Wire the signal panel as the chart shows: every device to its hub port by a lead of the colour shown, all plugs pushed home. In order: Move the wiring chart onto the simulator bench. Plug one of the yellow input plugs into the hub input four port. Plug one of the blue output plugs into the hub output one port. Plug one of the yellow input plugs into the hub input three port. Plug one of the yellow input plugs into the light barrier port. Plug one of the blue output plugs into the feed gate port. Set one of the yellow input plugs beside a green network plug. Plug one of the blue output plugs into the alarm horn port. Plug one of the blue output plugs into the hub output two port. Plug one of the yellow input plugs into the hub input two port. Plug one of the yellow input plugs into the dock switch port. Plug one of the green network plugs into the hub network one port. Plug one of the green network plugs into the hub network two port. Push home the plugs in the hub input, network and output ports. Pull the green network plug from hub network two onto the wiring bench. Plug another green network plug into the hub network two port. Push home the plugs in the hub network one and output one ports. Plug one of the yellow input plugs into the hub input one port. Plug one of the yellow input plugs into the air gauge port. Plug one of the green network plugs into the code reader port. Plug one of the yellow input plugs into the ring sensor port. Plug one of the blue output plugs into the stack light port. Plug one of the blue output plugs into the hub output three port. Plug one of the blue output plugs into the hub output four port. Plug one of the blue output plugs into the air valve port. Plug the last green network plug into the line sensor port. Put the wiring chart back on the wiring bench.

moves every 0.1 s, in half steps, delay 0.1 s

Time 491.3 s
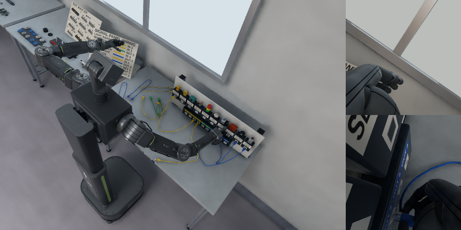C552 R615833461495561579548571448001t511530589i515550593m505538553r492536547l482535543e543778398 L440750583596526488487500401081t513510603i518411604m503410605r489410602l476412586e341731516

hold
R502494509
R500496503
R497498497
R495498494
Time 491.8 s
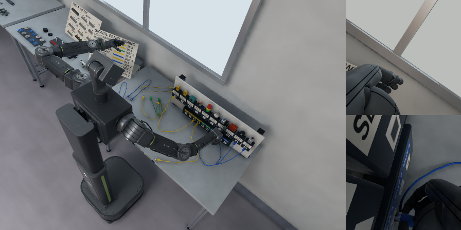C552 R615833461495561579548571448001t512530589i515550593m505538553r492536547l482535543e543778398 L440750583596526488487500401081t513510603i518411604m503410605r489410602l476412586e341731516

R495498494t504509496i502488493m500500502r500499501l500500501
Rt502501499i500498497m500499506r500497503l500499503
Rt502495501i499504499r500498507l500499504
Rt501494501i499505499m500500505r500499507
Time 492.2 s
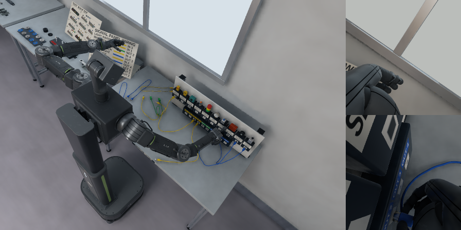C552 R615833461495561579549571449002t513529589i516550592m505537556r492535548l482534544e542778397 L440750583596526488487500401081t513510603i518411604m503410605r489410602l476412586e340731516

Rt501494501i499505499m500500504r500500506l500499502
Rt500497501l500500502
Ri500501500r499501503
Ri500499501
